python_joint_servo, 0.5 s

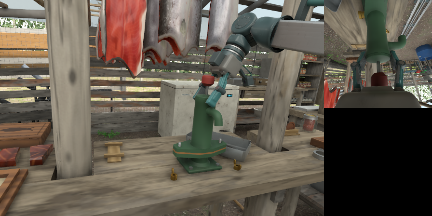R joints 14 101 149 158 32 -96 -76, 822 -64 202, 17 50 -85, -93 38 3, 60. Torso joints 623. Base. Camera 501 384 297, 72 -65 -23, -66 -75 6
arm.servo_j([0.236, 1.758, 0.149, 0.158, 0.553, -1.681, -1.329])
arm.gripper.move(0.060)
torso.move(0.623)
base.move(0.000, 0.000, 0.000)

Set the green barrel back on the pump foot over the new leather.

arm.servo_j([0.236, 1.759, 0.149, 0.158, 0.552, -1.681, -1.327])
arm.gripper.move(0.080)
